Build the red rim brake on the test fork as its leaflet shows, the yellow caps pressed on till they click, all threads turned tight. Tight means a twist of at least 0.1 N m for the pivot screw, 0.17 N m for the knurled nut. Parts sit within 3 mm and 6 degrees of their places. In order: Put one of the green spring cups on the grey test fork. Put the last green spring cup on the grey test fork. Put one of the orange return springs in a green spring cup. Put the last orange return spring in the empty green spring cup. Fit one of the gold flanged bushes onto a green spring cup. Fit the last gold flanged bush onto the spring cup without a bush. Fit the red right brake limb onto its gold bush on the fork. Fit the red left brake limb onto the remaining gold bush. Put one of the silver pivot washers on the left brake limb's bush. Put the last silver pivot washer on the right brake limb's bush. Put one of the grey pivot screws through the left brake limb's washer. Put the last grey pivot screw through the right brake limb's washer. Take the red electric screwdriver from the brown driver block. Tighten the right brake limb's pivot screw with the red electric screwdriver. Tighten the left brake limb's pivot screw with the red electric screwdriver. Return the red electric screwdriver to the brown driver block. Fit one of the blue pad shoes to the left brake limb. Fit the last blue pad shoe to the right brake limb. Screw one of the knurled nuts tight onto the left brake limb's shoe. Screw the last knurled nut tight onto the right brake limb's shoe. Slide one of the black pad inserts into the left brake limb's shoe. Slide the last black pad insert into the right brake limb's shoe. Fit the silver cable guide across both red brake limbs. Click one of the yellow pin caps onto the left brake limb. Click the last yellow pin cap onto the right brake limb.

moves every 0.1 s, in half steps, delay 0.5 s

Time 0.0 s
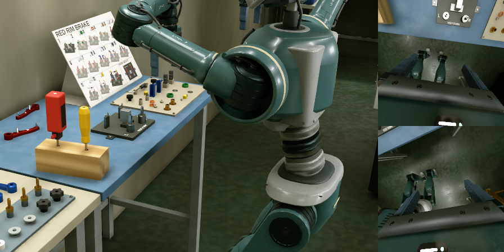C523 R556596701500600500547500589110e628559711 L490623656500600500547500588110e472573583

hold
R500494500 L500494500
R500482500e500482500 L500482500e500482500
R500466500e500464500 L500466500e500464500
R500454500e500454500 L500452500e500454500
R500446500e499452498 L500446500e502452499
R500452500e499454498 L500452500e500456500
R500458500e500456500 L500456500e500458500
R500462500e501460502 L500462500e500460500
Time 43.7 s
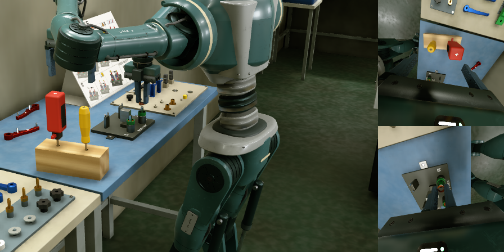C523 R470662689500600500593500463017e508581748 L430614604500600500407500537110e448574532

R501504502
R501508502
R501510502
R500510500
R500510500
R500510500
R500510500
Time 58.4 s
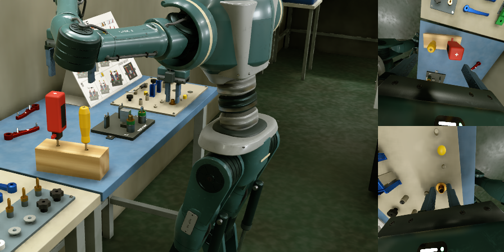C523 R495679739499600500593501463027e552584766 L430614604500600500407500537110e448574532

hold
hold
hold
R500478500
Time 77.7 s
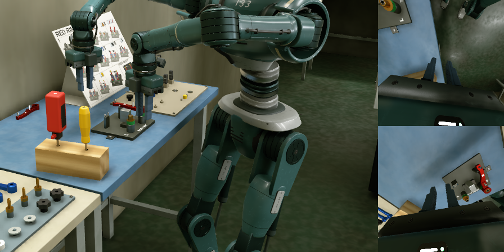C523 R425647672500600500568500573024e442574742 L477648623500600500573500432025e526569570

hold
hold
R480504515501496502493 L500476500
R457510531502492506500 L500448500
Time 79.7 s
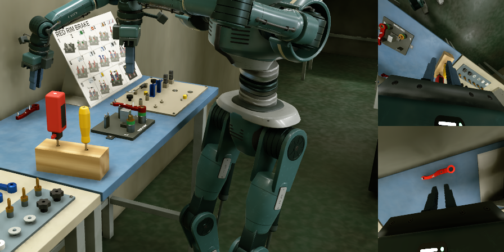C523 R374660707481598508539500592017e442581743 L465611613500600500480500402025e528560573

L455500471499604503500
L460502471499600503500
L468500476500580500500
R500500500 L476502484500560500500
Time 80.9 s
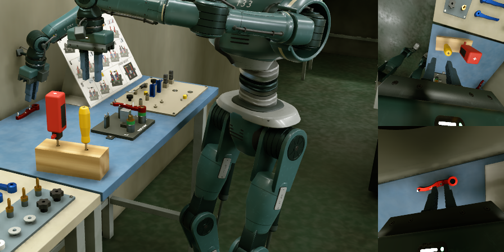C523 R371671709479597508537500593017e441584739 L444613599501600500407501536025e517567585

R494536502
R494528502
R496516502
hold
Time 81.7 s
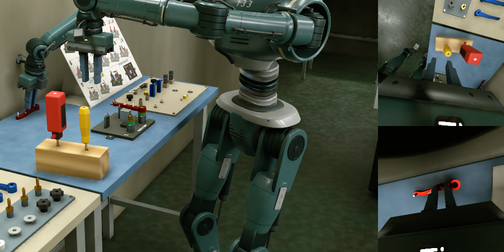C523 R369678710479597508536500593017e440588736 L444614599501600500407500537025e517567585

hold
hold
hold
hold
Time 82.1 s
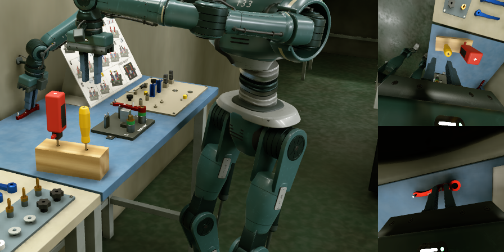C523 R369678710479597508536500593006e440589735 L444614599501600500407500537025e517567585

hold
R500478500
R500454500
R502432499
R506420498500502500500
R517420493499508498500
R531432487499516498500e511468530
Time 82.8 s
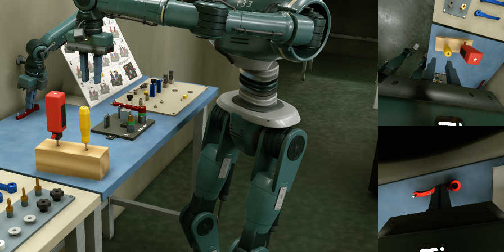C523 R369678710479597508536500593003e440588736 L444614599501600500407500537025e517567585

R550450479497526497500e513474525
R564468473497534497500e512482523
R576486470498540494500
R583494465498544494500 L500498500
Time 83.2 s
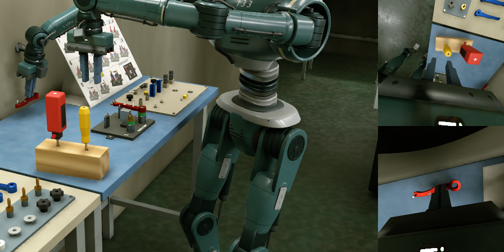C523 R370665709479597508537500593003e441583741 L444614599501600500407500537025e517567585

R588498461496548495500
R595500458498552496500
R598502459498552496500
R598502459498552496500
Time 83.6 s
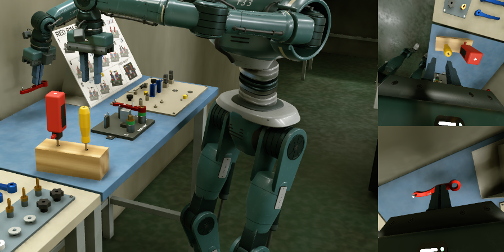C523 R382653704482598510556502583003e444577748 L444614599501600500407501537025e517567585

R596500460500552496500e494492485
R597500457503552497500
R597500457503552497500
R598500459504552498500
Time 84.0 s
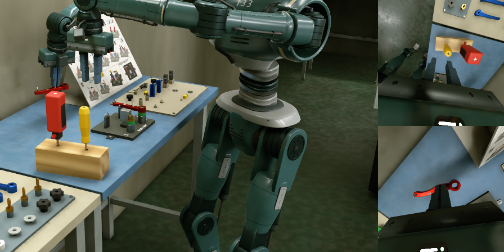C523 R398653697488598513579501561003e445577749 L444614599501600500407500537025e517567585

R596500460504552498500
R593500459504552498500
R586500462504548500500
R576502468506540500500
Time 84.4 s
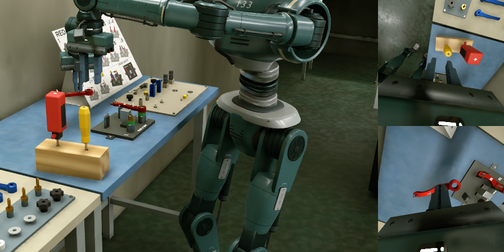C523 R422653686496598517597500523003e443576745 L444614599501600500407500537025e517568585

R555506477504530500500
R539512484502522499500
R522520491502514499500
R509522496
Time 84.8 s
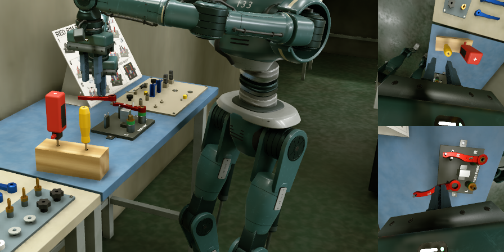C523 R442653677504598519599499485003e440576737 L444614599501600500407500537025e517568585

R502518499
R500510500
hold
hold
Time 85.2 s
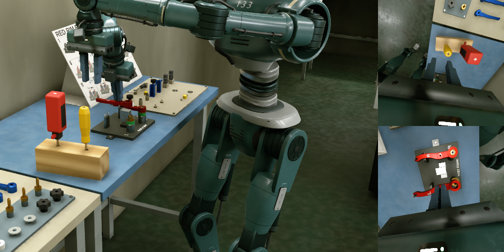C523 R453654673508597521594500466003e438577732 L444614599501600500407500537025e517568585

hold
hold
hold
R499502498
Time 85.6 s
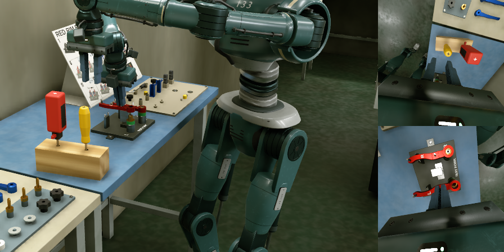C523 R454658672508597522593500464003e437579730 L444614599501600500407500537025e517568585

R501506497498500501500
R501510497e498498501
R502512499498502501500e499500498
R500512500e499502498
R500510500e500502500
R500508500
R500508500
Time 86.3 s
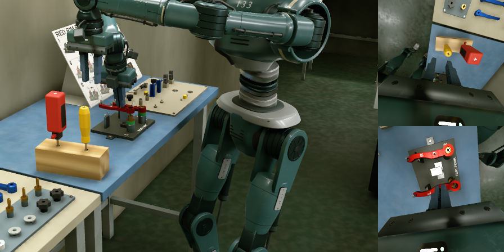C523 R454659672508597521593500464003e437579730 L444614599501600500407500537025e517568585

R500510500
R500510500
R500508500
R500508500
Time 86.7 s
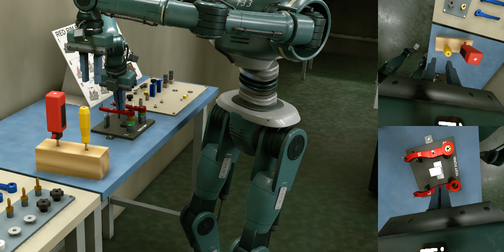C523 R454661672508598520593500463003e437579729 L444614599501600500407500537025e517567585

R500510500
R500508500
R500504500
hold
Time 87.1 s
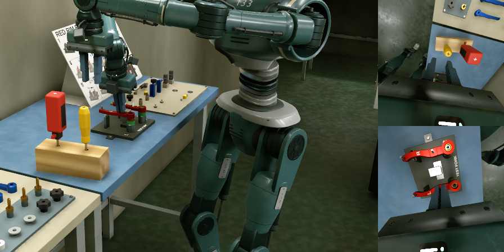C523 R454663672508598520593500463003e437580728 L444614599501600500407500537025e517567585

hold
R500500500499500498510
hold
R500500500500500500500
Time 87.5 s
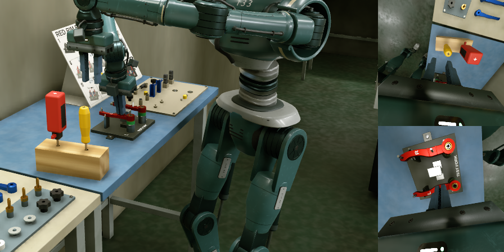C523 R454665672508598520593500463003e437581728 L444614599501600500407500537025e517567585

hold
R500496500
R500478500
R500456500
R500434500
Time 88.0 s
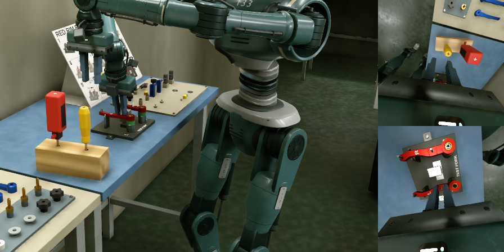C523 R454665672508598520593500463013e437581728 L444614599501600500407500537025e517567585

R501424502
R501432502
R500450500
R500472500
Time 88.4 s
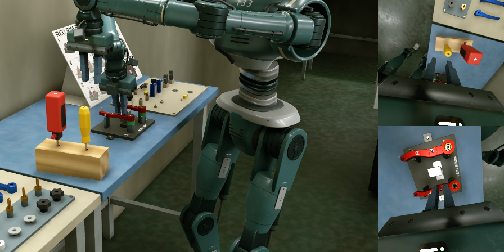C523 R454663672508598520593500463013e437580729 L444614599501600500407500537025e517567585

hold
hold
hold
hold
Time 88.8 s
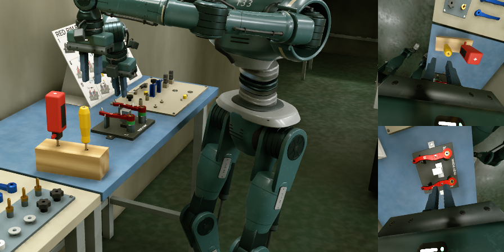C523 R454649672508598520593500463013e438575732 L444614599501600500407500537025e517567585

B500500499
B501501495
B502503488
B503505479
B504507470
B505509462
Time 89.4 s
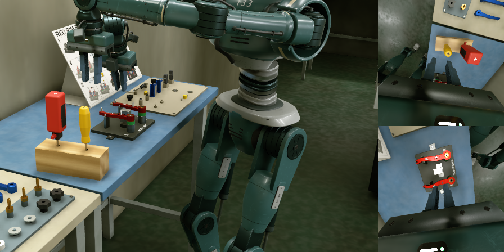C523 R454645672508598520593500463013e439574733 L444614599501600500407500537025e517567585

B506511455
B508512448
B509513442
B510515436
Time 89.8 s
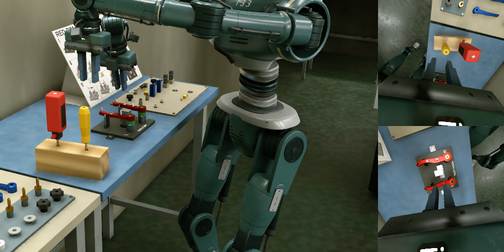C523 R454645674509598520592500460013e441574736 L441614601501600500408500540025e514567585

B510516431
B511517425
B511518423
B512518420
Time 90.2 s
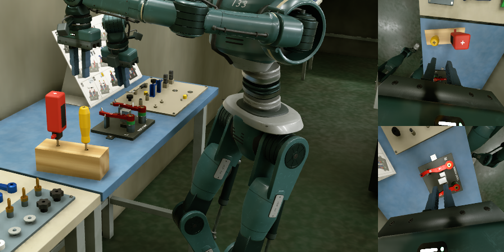C523 R456645683511598518585500448013e451574746 L433614612501600500415500552025e503567587

B513518418
B513519416
B512519417
B512519418
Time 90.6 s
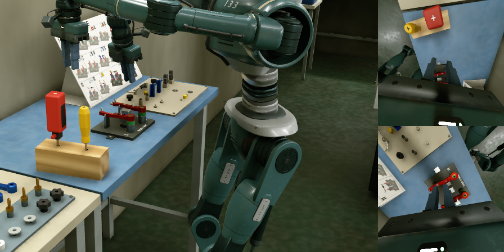C523 R460645695515598516573500432013e468574758 L424614631501600500427501568025e487567592

B512518420
B512518421
B512517425
B511516429
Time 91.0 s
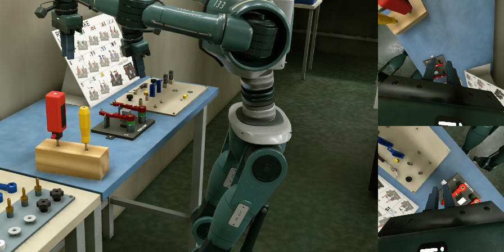C523 R468645709518598511554500416013e491574768 L418614656501600500446501584025e469567602

B510515434
B508514440
B507513447
B507511453
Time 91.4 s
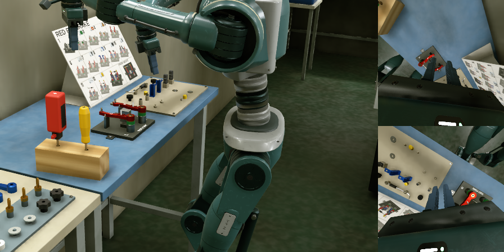C523 R480645720521598507532500405013e517574772 L418614681501600500468501595025e455567616

B506509461
B505507469
B503505477
B502503485
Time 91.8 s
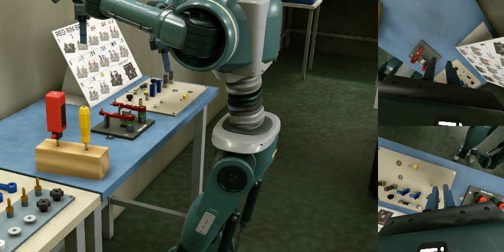C523 R491645727521598502512500401013e537574771 L422614701500600499487501599025e446567630

B501502493
hold
hold
hold
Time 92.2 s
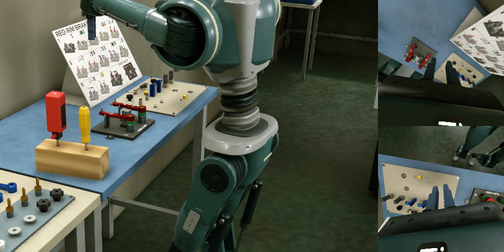C523 R498645731522598500500500400013e550574768 L427614713500600499500501600025e442567640

hold
hold
hold
R498508520497484503521 L500488494500498500500
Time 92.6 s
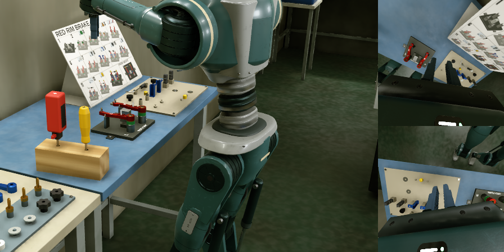C523 R500645731522598499497500400013e552574767 L428614715500600500502500600025e441567642

R494518544494466507500 L501480487500496500500
R494526568490450508500 L502484473500492500500
R492532584488436512500 L501494456500486500500
R491536591488428514500 L500498433500478500500
R490538595491422515500 L501498415500472500500
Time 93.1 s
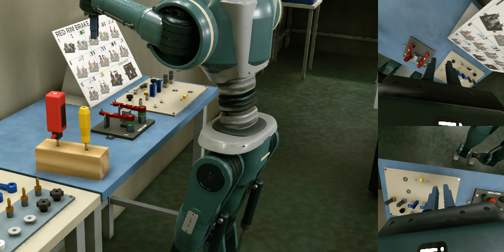C523 R500645731522598499497500400013e552574767 L428614715500600500502500600025e441567642

R490536595494424516500 L502498402500470500500
R490536589495428515500e518506501 L502500397499468498500
R491540577498438512500e504504500 L503500394499466498500
R491546562500450511500 L503500394499466498500
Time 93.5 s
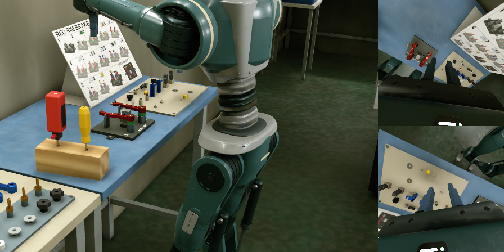C523 R499650744516599499532494405034e560577767 L428611709500600500496500600025e436565635

R494554542500464506500 L502500393497468499500
R497558525500476504500 L501500395497468499500
R497548514 L501500395499466498500
R498534505501496502500 L502500393499466498500
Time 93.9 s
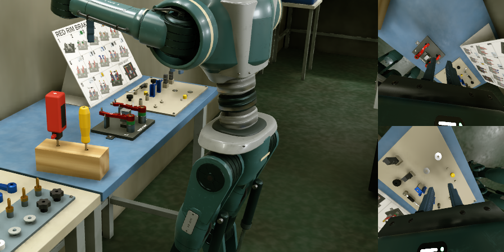C523 R497659765506600499577495437034e565579767 L429611689500600500474500597025e426565614

R498518501 L502500393498466501500e517498395
R502510499 L502500393498466501500
L503500394499466498500
L501498393499466498500
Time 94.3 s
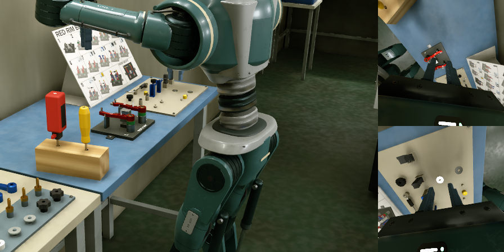C523 R497671775500600499593499463034e563583767 L429611664500600500449500586025e422566586

L501498395497468499500
L501500395498468501500
L502500402500470500500
L501500410499472498500
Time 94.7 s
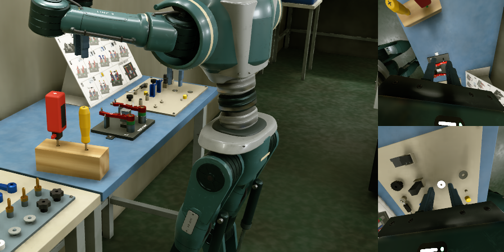C523 R496675776500600500593500463034e562584767 L429611644499600500431499573025e425566569

L502502432497478499500
L500504454498486501500
L501512476500492500500
L500518489
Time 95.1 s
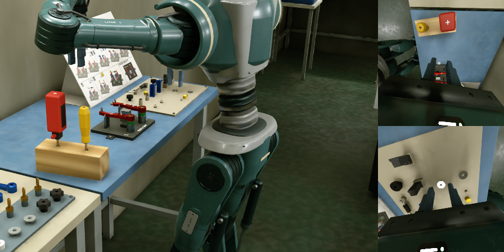C523 R496675776500600500593500463034e562584767 L429611621500600500416500553025e435571547

L498514496
hold
hold
hold
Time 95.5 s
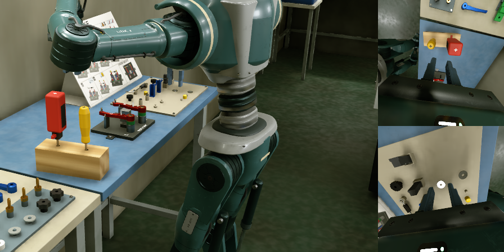C523 R496675776500600500593500463034e562584767 L430611606500600500408500539025e446575534

R500512500 L500500500
R500526500
R500528500
R500522500
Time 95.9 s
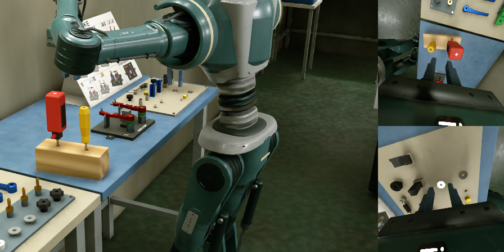C523 R496675776500600500593500463034e562584767 L430614604500600500407500537025e448576533

R500512500
hold
hold
R500500500500500500466
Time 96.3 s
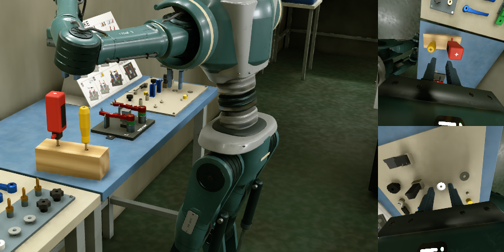C523 R496679776500600500593500463034e561585767 L430614604500600500407500537025e448576533

hold
hold
hold
hold
hold
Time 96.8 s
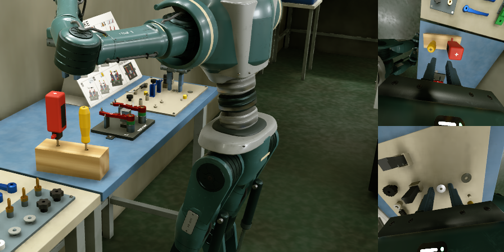C523 R496681776500600500593500463034e560586767 L430614604500600500407500537025e448576533

hold
hold
R500478500
R500452500
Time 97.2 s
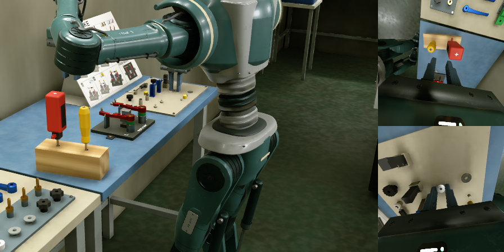C523 R496681776500600500593500463020e560586767 L430614604500600500407500537025e448576533

R498432496
R497424488
R493428473
R487440453
R481462439e488484503
R475478426e475488502
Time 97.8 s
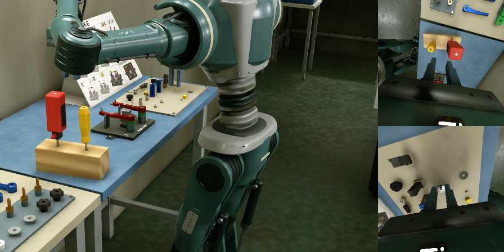C523 R496674776500600500593500463020e562584767 L430614604500600500407500537025e448576533

R474492413e466496501
R470498404500500500500e452496499
R469500400
R467500397
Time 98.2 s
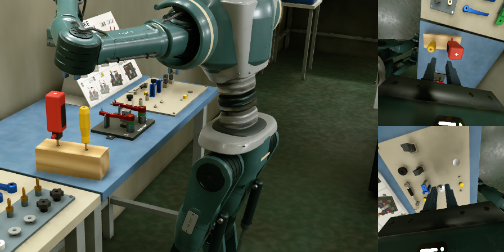C523 R494660768500600500593500463020e565580767 L430614604500600500407500537025e448576533

R469502396
R469502396
R467500397
R467500397500500500500
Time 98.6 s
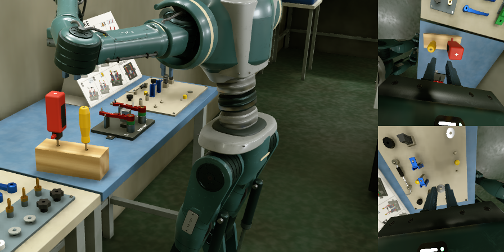C523 R488658749500600500593500463020e558578767 L430614604500600500407500537025e448575533

R468500398e411500470
R469500396
R469498396
R467500397
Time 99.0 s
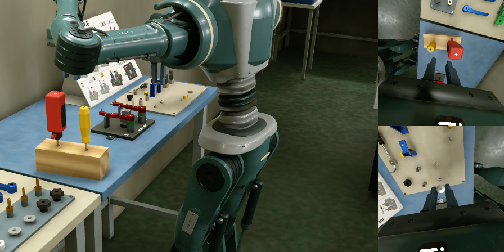C523 R481658726500600500593500463020e543579766 L430614604500600500407500537025e448576533

R468500398
R468500398
R470500404
R473500416
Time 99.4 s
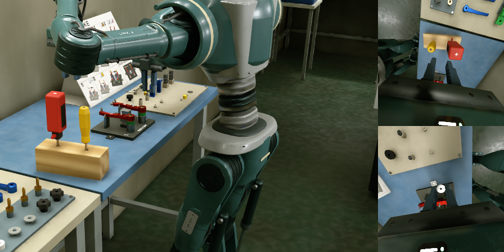C523 R472658701500600501593500463020e518581756 L430614604500600500407500537025e448576533

R479504435
R486510456
R493516477
R496520491e493506490
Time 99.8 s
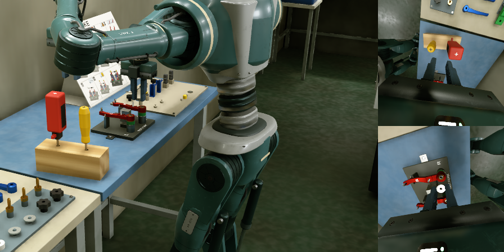C523 R466658679500600501593500463020e501584742 L429614604500600500407500537025e448576533

R499516498
R499508498
hold
R500502500
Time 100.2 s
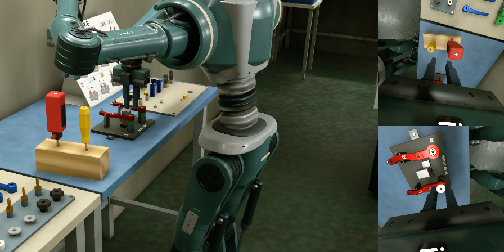C523 R462659669500600500593500463020e495586735 L429614604500600500407500537025e448576533

hold
hold
hold
R500502500
